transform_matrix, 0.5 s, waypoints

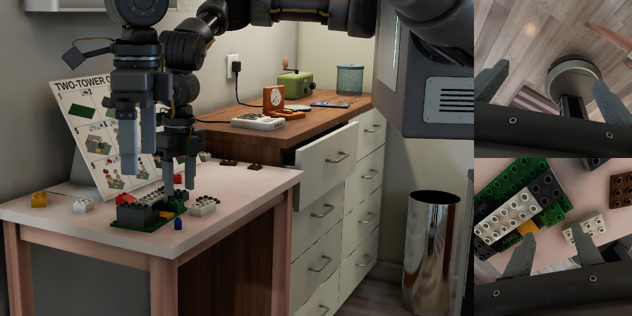R 530 -119 64, 0 0 -100, -63 -78 0, 48. L 515 321 238, 0 0 -100, 0 -100 0, 110. Base. Camera 327 1155 441, 6 -97 -24, -100 -7 1
right matrix: 0.779 -0.627 0.003 0.530 -0.627 -0.779 -0.001 -0.119 0.003 -0.002 -1.000 0.064; gripper: 0.048
left matrix: 1.000 0.000 -0.001 0.515 0.000 -1.000 0.000 0.321 -0.001 0.000 -1.000 0.238; gripper: 0.110
base: 0.000 0.000 0.000

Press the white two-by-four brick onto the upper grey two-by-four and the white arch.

right matrix: 0.122 -0.992 0.003 0.494 -0.992 -0.122 -0.001 -0.120 0.001 -0.003 -1.000 0.077
left matrix: 1.000 0.000 0.000 0.515 0.000 -1.000 0.000 0.320 0.000 0.000 -1.000 0.238
